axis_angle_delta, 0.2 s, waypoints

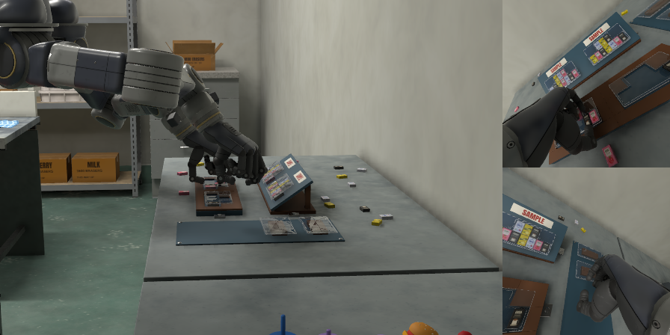R 482 -121 77, 0 0 -100, 94 -35 0, 10, tips 17 29 106, 18 65 108, 6 44 75, -10 40 66, -21 39 60. L 432 162 20, 0 -4 -100, -100 0 0, 17, tips 17 -24 107, 17 -69 108, 6 -44 70, -10 -40 61, -21 -39 55. Base. Camera 374 -1601 407, 9 98 -19, 100 -9 0

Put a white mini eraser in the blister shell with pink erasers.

right position: 0.0 0.0 0.0; gripper: 1.0; thumb: 0.0 0.0 -0.1; middle: 0.0 0.0 0.0; ring: 0.0 0.0 0.0; little: 0.0 0.0 0.0
left position: 0.0 0.0 0.4; gripper: 1.7; thumb: 0.0 0.0 0.0; index: 0.0 0.0 0.0; middle: 0.0 0.0 0.4; ring: 0.0 0.0 0.4; little: 0.0 0.0 0.2
base: 0.0 0.0 0.0
